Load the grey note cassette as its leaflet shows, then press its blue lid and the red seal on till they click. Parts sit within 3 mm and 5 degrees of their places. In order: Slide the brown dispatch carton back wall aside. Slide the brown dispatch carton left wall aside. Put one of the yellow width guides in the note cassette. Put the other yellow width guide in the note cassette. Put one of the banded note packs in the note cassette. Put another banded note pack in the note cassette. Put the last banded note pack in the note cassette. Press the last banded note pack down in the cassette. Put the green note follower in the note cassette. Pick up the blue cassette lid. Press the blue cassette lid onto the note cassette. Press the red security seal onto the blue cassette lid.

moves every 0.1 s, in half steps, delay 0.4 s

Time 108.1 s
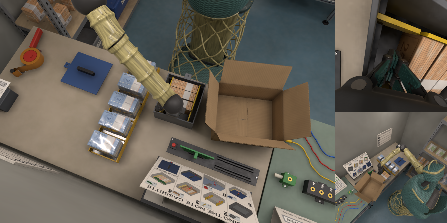C571 R503791351507598520532479592000e431658404

hold
R500498500
R497494492
R496488486
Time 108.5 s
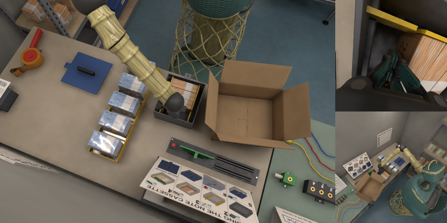C571 R504792353507598520532479592000e431658404

R497472488
R498456494
R499446498
R499444498
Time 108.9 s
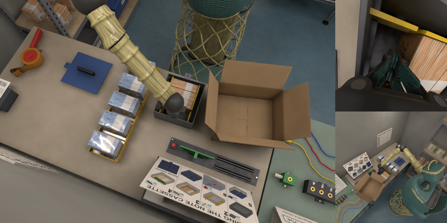C571 R503790352507598520532479592000e431658404

R498448497
R499452496
R501462497
R502474499
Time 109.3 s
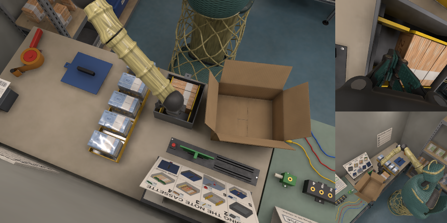C571 R503781351507598519532479592000e430653406

R500488500
hold
R500500500
hold
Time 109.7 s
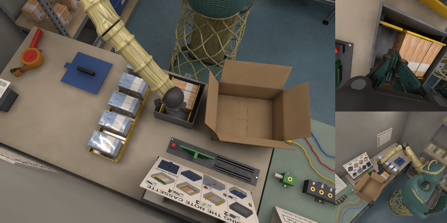C571 R503772350507598519532479592000e429647408

R501496502
R500480500
R501460497500498500500
R504438492498494501500
R509422484497486502540
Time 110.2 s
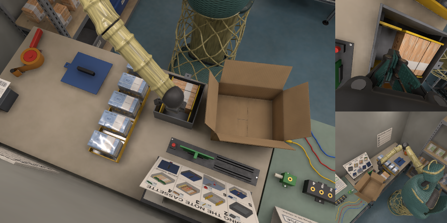C571 R503771350507598520532479592000e429646409

R513424472495476503540
R516436463493470504540
R518448459493466504520e524486489
R518456459492464506500
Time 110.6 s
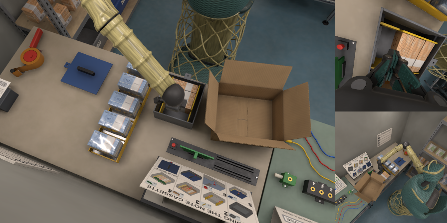C571 R503763349506598519530480593000e429641411

R517462457492464506500
R520462458492464506500
R520462458492464506500
R518462459492464506500
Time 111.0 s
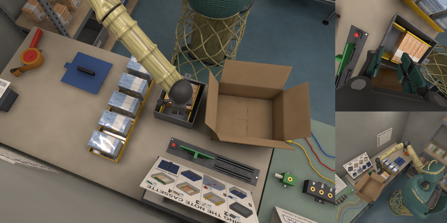C571 R506748342500599515510485598044e433635410

R518460459492464506500
R518460459489464505500
R520460458489464505500
R520460458492464506500
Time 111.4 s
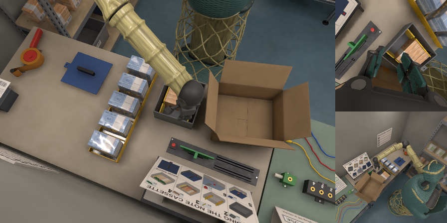C571 R510739332492599507481491598044e441631407

R519462456492466506500
R519462456491466504500
R518466459491464504500
R518470459490464507500
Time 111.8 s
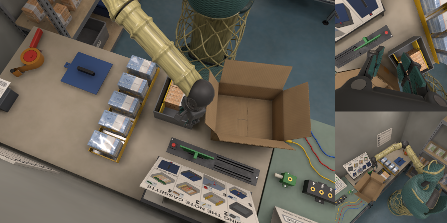C571 R514732324488599499458496591044e445629406

R520478458490464507500
R520488458492464506500
R518506459491464504500
R517526457491466504500
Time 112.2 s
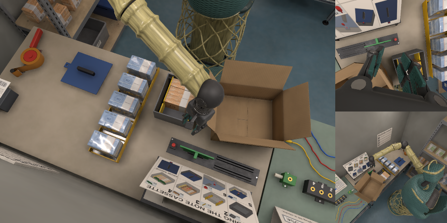C571 R518723314486599490436499577044e449628404

R518554462491468504500
R517580467492472503500
R512600478495480503500
R506608487497488502500
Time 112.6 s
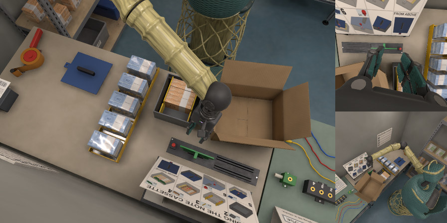C571 R522721305486597480417500556044e453629402

R504608495
R502606499497498499500
R501594502
R498576501
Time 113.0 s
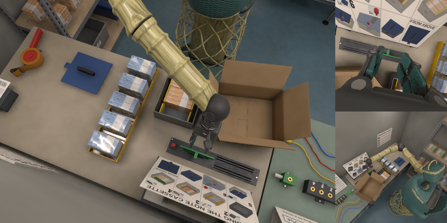C571 R525737298489596473408500538044e456639397

R500552500
R501532502
R501514502
hold
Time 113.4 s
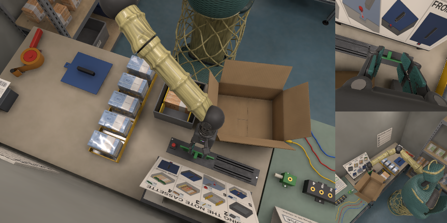C571 R526759297489595472407500536044e458651392

R501500502
hold
R500502500
R499510496502500499500
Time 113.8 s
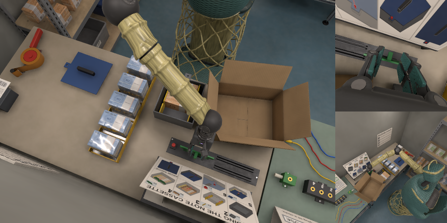C571 R526767297489595471407500536044e459656391

R496520491
R493532486504502499500
R493538483504502499500
R496538486
R496534491
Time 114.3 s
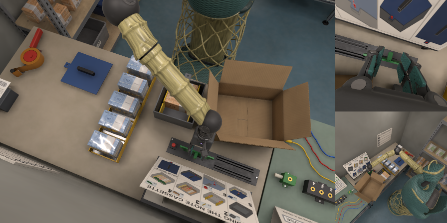C571 R526768297489595472407500536044e459657390

R497526492
R499520496
hold
hold
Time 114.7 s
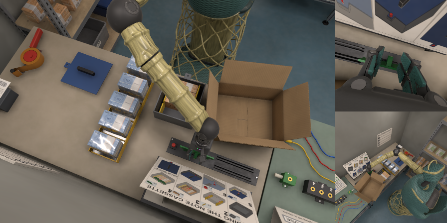C571 R524776294490596474407500537044e461664389

R500498500500500500460
R500500500500500500460
R500500500500500500460
hold
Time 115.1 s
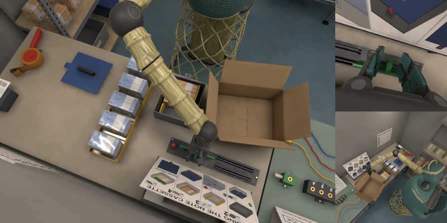C571 R524780292490596474407500537044e462667388

hold
hold
hold
hold
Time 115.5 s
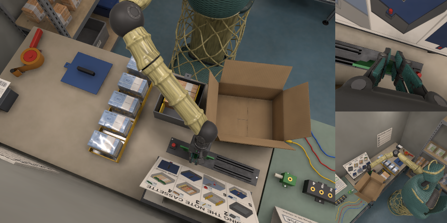C571 R524780292490596474407500537014e462667388

R500482500
R500462500
R501438502
R501422502
R500404500
R498396501
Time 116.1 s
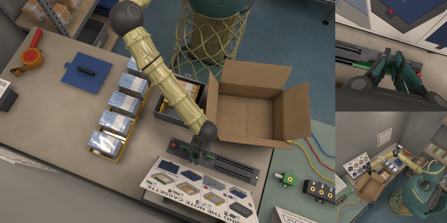C571 R524779292490596474407500537013e461666388

R499390503
R501390504
R498392508
R493392514
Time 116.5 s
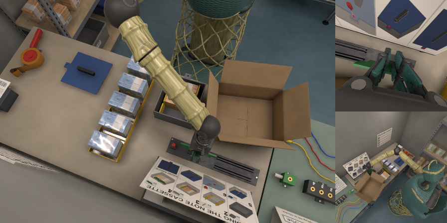C571 R524763292490596474407500536013e459656390

R491394526
R487400538500498500500
R478410553
R472424569
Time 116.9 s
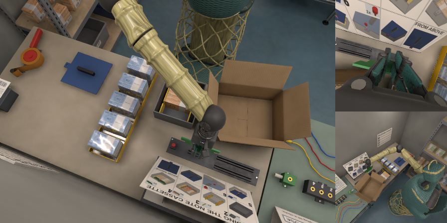C571 R523739293490596474407500537013e456643395

R467450584500498500500
R463474597
R461498600500498500500
R462518598
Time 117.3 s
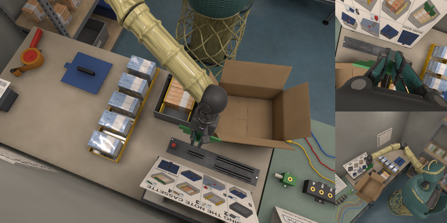C571 R520718301490596473407500536013e449629403

R466540593501498502500
R469560583e450510533
R475580567
R480594549500500500500
